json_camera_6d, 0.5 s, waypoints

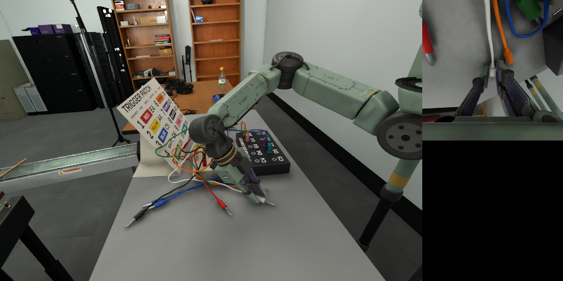R 128 156 571, 57 75 34, 52 -65 55, 14. Base. Camera 447, -6 -87 -49
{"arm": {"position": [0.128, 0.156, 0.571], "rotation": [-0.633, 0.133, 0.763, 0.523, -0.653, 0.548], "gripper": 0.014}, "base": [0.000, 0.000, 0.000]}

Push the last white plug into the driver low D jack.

{"arm": {"position": [0.128, 0.153, 0.569], "rotation": [-0.633, 0.132, 0.763, 0.523, -0.654, 0.547], "gripper": 0.000}, "base": [0.000, 0.000, 0.000]}
